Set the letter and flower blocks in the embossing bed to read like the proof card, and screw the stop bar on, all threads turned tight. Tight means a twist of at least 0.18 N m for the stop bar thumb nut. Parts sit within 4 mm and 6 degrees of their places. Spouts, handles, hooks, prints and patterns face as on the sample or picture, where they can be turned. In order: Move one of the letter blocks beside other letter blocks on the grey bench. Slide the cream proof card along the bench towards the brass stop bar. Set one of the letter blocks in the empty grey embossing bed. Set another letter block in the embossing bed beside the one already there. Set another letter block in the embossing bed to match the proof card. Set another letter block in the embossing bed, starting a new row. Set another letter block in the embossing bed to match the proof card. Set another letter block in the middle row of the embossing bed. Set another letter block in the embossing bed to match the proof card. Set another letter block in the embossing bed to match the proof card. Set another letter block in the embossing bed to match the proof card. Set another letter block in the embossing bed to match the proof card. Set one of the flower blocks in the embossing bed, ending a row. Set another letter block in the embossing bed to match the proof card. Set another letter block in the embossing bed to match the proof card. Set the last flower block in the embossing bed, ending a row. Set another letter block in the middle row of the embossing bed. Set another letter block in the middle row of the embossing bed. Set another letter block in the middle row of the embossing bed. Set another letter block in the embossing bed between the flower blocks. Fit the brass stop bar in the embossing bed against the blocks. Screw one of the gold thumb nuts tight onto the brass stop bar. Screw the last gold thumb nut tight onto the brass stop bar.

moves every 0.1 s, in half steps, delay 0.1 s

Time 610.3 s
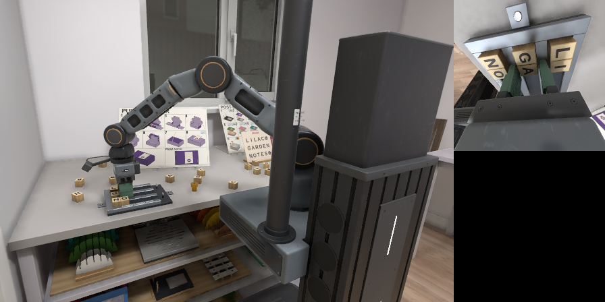C516 R422590434501600501453500588035e492496426

R506458505
R516466517500498500500
R529482532500494500500
R544494552500492500500
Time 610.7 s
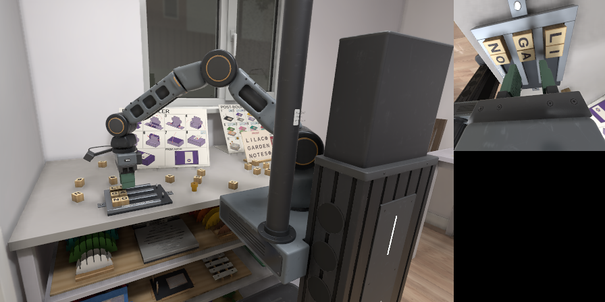C516 R424583436501600501452500588035e496492426

R556498567500490500500
R569498582500488500500
R575500589499488502500
R578500591499486502500
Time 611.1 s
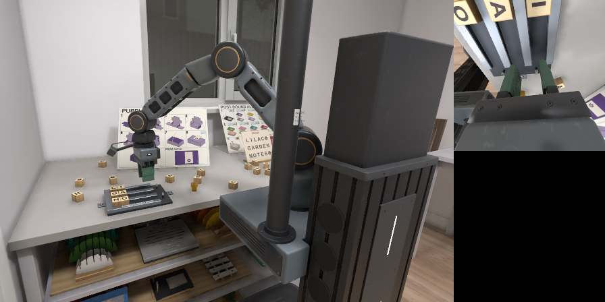C516 R436583451501600501445500583035e503486432

R580500592500486500500
R580500592500486500500
R578500591500488500500
R580500592500488500500
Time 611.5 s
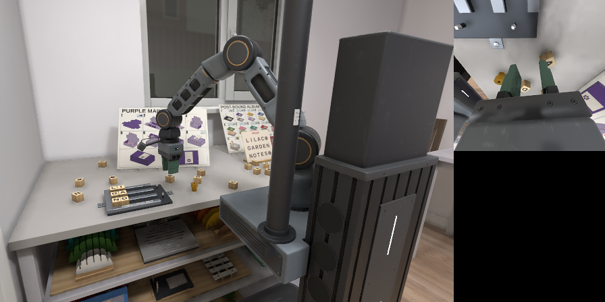C516 R453583470500600500437500578035e512481440

R578500591501486498512
R572502586501486498500
R563504577500488500500
R549510559500492500500
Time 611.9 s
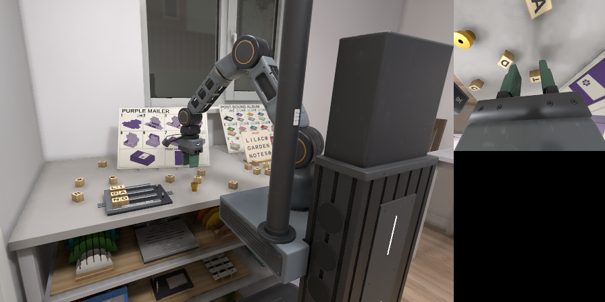C516 R467583486500600500430500572035e519479447

R537516542500494500500
R520518523
R508516511
R503512504
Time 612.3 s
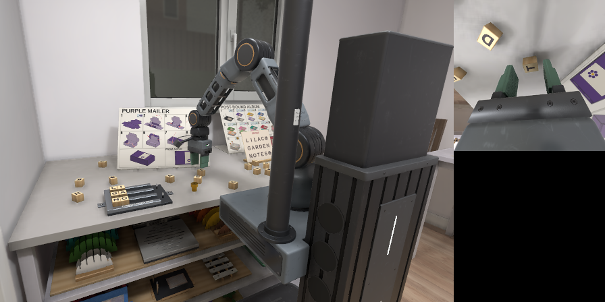C516 R476586496500600499427500569047e522480452

R500508500
R500504500
hold
hold
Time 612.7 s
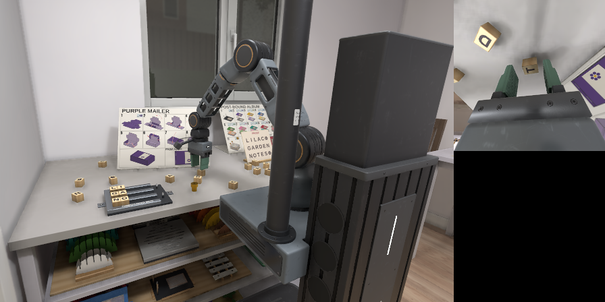C516 R476588496500600499427500569047e521481453

R500500500
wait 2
R500506500503496499500
R500512500503494499500
R501520498500494500500
R500522500
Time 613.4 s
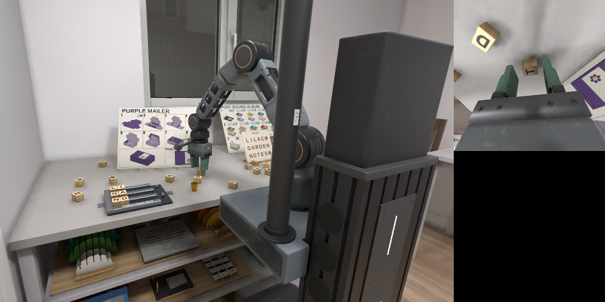C516 R476589496500600501425500567047e520481453

R500520500
R500516500500500500476
R500512500
R500508500
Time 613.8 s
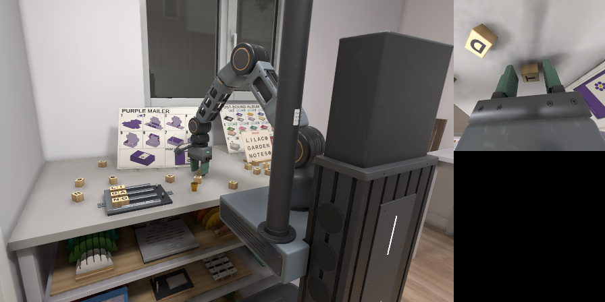C516 R476593496500600500425500566047e519483454

hold
hold
hold
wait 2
R500480500
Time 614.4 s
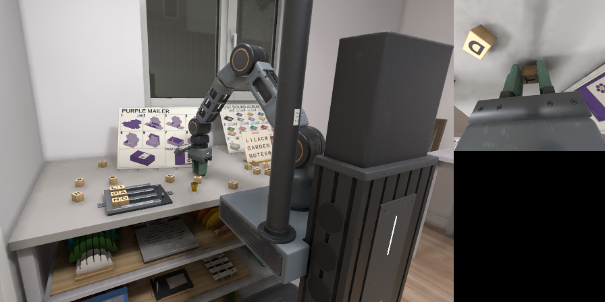C516 R476594496500600500425500566028e518483455

R500460500
R498438499500502500500
R497432496500506500500
R493448488500518500500
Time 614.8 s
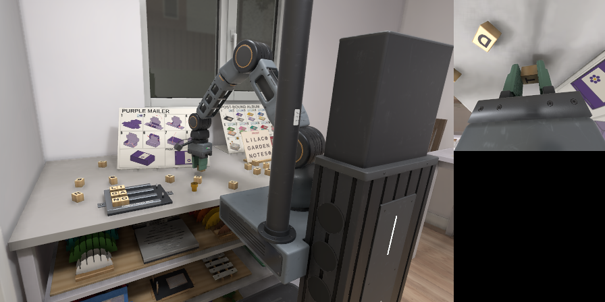C516 R476587496500600500425500566028e521480452

R487472476500532500500
R479492465500550500500
R473498456500564500500
R467500449500574500500
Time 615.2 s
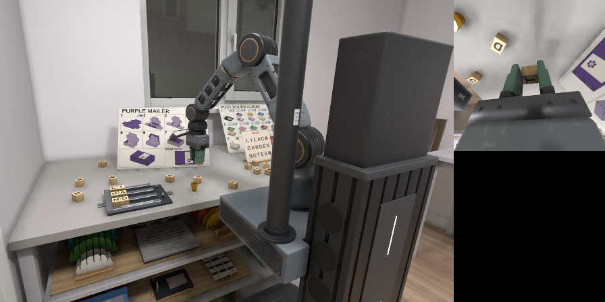C516 R473579491500600501442499581028e523477447

R467498444498578499500
R468498442498582499500
R466500441500582500500
R465500443500584500500
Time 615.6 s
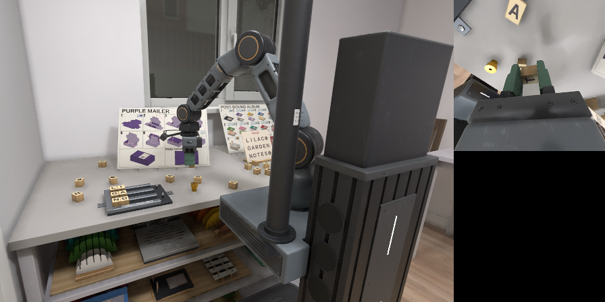C516 R467579482500600500486500599028e521477443

R465500443500582500500
R467500444498582499500
R465500443498582499500
R465498443499582502500
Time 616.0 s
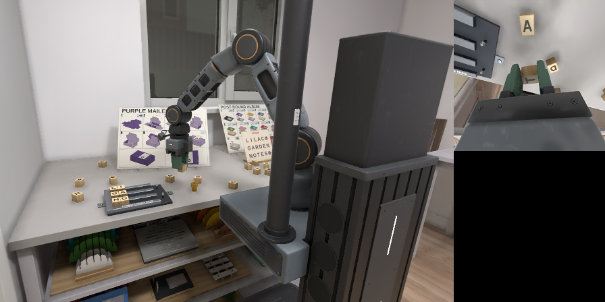C516 R459579468501600501550499586028e518477438

R465498443500584500500
R466498441500584500500
R467500444500582500500
R467500444500582500500
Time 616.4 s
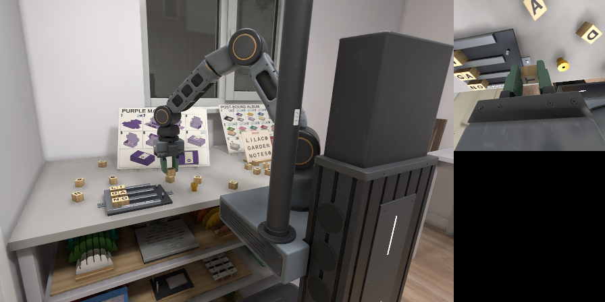C516 R452579456501600500590499543028e515478434

R465498443500582500500
R465498443499582502500
R466498441499582502500
R468500442498584499500
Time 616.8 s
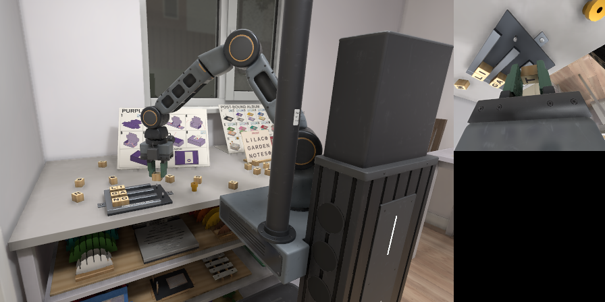C516 R444579444500600500599500485028e511479429

R467500444498582499500
R467502449500578500500
R472504453500570500500
R477508460500558500500
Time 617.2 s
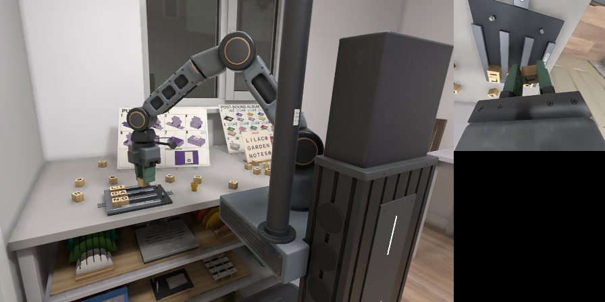C516 R438579434500600499578500438028e507482425

R483514470500544500500
R490516484500526500500
R495516493500512500500
R499514497
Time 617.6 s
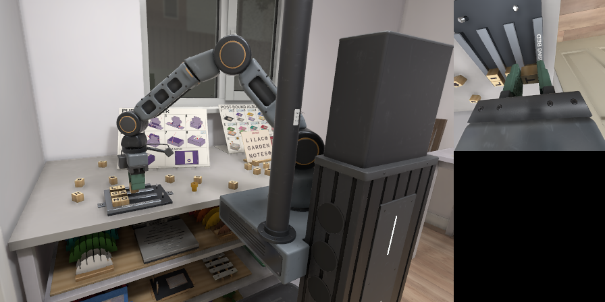C516 R433581426500600500548500413028e504484423

R500510500
hold
hold
R500500500
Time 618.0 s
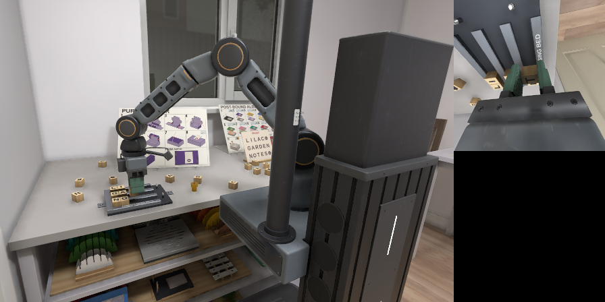C516 R433584426500600500547500412028e502485422

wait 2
R499508502499502502500
R498516504
R498522504499500502500
R499524502
